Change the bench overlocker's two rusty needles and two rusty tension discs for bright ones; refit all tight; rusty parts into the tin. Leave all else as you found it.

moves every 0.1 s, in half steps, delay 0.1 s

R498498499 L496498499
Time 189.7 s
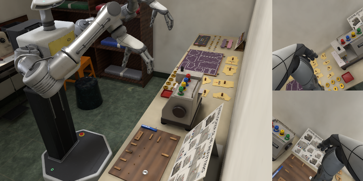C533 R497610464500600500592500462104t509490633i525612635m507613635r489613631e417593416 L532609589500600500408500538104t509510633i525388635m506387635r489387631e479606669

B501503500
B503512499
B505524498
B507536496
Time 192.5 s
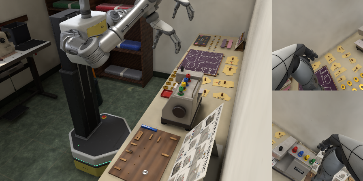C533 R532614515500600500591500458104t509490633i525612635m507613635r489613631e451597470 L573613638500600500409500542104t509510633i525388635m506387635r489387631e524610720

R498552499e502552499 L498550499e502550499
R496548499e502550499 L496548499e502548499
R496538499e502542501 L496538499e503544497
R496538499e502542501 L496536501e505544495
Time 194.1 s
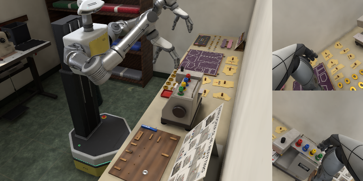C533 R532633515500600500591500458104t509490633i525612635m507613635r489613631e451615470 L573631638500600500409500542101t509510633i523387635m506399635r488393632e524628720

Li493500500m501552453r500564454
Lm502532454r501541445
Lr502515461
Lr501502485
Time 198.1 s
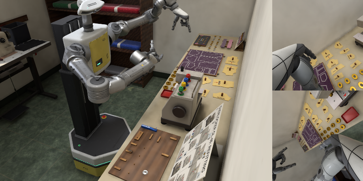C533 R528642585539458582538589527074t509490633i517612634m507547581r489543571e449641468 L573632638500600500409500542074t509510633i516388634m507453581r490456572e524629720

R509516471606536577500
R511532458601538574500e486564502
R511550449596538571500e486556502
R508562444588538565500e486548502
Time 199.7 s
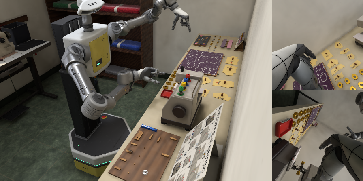C533 R531678553593512465536495593074t509490633i517612634m507547581r489543571e442662468 L573632638500600500409500542074t509510633i516388634m507453581r490456572e524628720

hold
R496496499
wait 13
R506508498t500503501i499495502 L494514477485504500500t500497501i500505502
R516520498t501506501i499490502 L491532453473506501500t501494501i500510502
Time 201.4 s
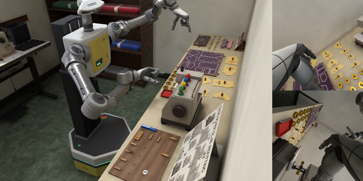C533 R530678553593512465536495593074t509490633i517612634m507547581r489543571e442663468 L573632638500600499409500542074t509510633i516388634m507453581r490456572e524630720

R522526496t502509500i500487501 L491542442467508501500t501491501i500512501
R522526496t502511500i500488500 L491542438463508502500t502489500i500512500
R520526497t502510500i500491500 L488544435461508502500t502491499i500509499
R518524497500498500500t502510500i500491500 L488546435461508502500t502491500i500509500
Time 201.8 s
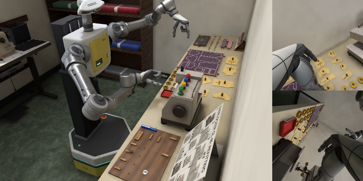C533 R535684552593512465536495593055t510501634i516597635m507547581r489543571e442667470 L571641624498596474412510546055t510499634i516402636m507453581r490456572e524644721

R521522494t502510500i500490500 L489546437461510500500t502491500i500510500
R523520494t502511500i500490500 L489546437461510500500t502490500i500510500
R521514492t502511500i500490500 L489546437461508500500t502489500i500511500
R521510492t502510500i500490500e507500504 L491546436461508502500t502490500i500511500
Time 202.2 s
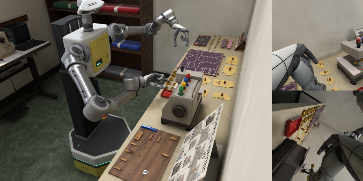C533 R541689551593512466535495593037t512513634i516586636m507547581r489543571e443669471 L569651609494585448415523547038t512488634i516414635m507453581r490456572e522665717

R521508492t501509500i500489499e509498504 L490546434463508502500t502491500i500511500
R520506490t501507500i500488499 L490548434463508500500t501492500i500511500
R520504490t501507500i500494500 L490548434461508500500t501493500i500505500
R519502493t501508500i500496500 L490548432461508502500t501492501i500506500
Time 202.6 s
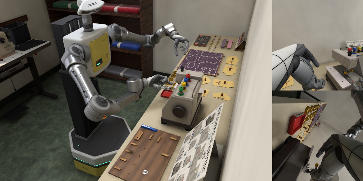C533 R546691549593512466535495593020t514524634i516573635m507547580r489543571e444669472 L568660594489567427418535544020t514477634i516428636m507453580r490456572e516688707

R511500495t501505500 L489550428463508502500t502491500
Rt500509498i501488497m500500499r500500499 L488550427467506501500t500492498i501513497m500500499r500500499
R498498499t500499500i500499500m500501500r501500500 L486546427479504499500t500499500i500502500m500500499r499500500
R498498499t500501501i500499501m500501500 L486536433492502500500t500499500m499500500
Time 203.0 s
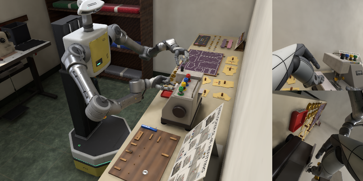C533 R548691549593512466535495593008t516532633i517566634m507547580r489543571e445669472 L566671578484547413419544539006t516467633i517436634m507453580r490456571e509706692

Rt500506499i501496499m500500499r500500499 L489520459t500491498i501507498m500500499r500500499
Rt502525492i504476491m500499497r500500497 Lt502475491i504523490m500500497r500500497
Rt500501500i499501500m500499500r499500500 Lt500500501i499497500m500500501r501500500
Rr500500501 Lr500500501
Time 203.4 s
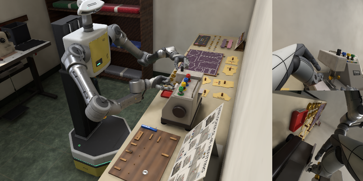C533 R548691548593512466535495593000t518543631i519555631m507547578r489544569e445669472 L564674571483545412419545539000t518457631i519446631m507453578r489456569e508709687

Lm500500502
Rr500500501
L498496501
hold
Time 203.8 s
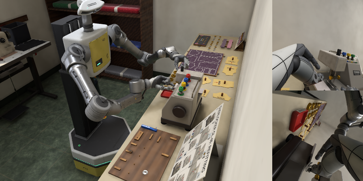C533 R548691548593512466535495593008t516533634i517567635m507547580r489543571e445669472 L564674571483545412419545539007t516466635i517433635m507453581r489456571e508708687

hold
hold
R523500492
R545502482
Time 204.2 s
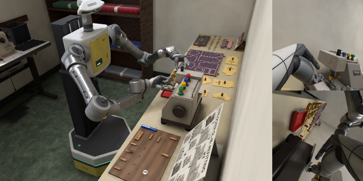C533 R550691548593512466535495593008t516533634i517567635m507547580r489543571e445670472 L564674571483545412419545539007t516466635i517433635m507453580r489456571e508708687

R548504479e517498510
R540502481e515496508
R533498485e512500507
R527498486e510502508
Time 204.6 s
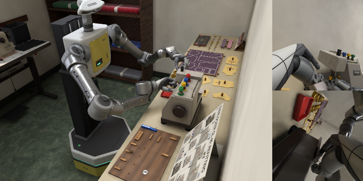C533 R560692543593512466535495593008t516533634i517567635m507547580r489543571e448669474 L564674571483545412419545539007t516466635i517433635m507453580r489456571e508708687

R514500492
hold
hold
hold
Rt500501500i500499500
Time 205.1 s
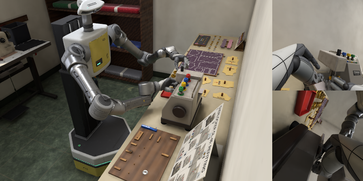C533 R562692542593512466535495593008t516533634i517567635m507547580r489543571e448669474 L564674571483545412419545539007t516466635i517433635m507453580r489456571e508708687

Rt501505500i501496500
hold
Ri501496500
Rt500499500i500498500
Rt501516495i502485495m500500499r500500499
Rt504532486i505470485m500500497r500500497
Rt506544476i508460475m500500496
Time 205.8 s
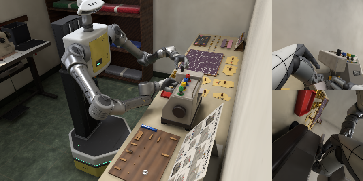C533 R562692542593512466535495593002t516537634i517563635m507547579r489543571e448669474 L564674571483545412419545539007t516466635i517433635m507453580r489456571e508708687

Rt506542477i508461476r500500497
Rt506542477i508461476m500500497r500500497
Rt505542477m500500497r500500497
Rt505541477m500500497r500500497
